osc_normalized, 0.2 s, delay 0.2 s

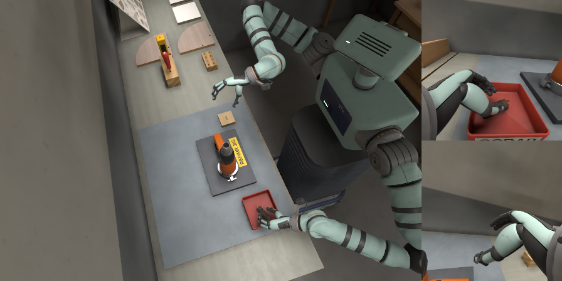R 490 -119 1152, 53 31 -79, 81 -48 35, 66, tips 12 0 104, 18 78 106, 4 79 105. L 447 251 884, 27 -72 -64, -94 -35 0, 27, tips 13 -19 104, 17 -57 105, 3 -60 106. Base. Camera 617 421 1894, -4 -47 -88, -96 25 -9

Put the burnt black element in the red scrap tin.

[0.000, 0.000, 0.000, 0.000, 0.000, 0.000, -0.63, 0.000, 0.000, 0.000, 0.000, 0.000, 0.000, 0.000, 0.000, 0.000, 0.000, 0.003, 0.239, 0.000, 0.000, 0.000, -0.29, 0.000, 0.000, 0.000, 0.000, 0.000, 0.000, 0.000, 0.000, 0.000, 0.000, 0.000, 0.000]
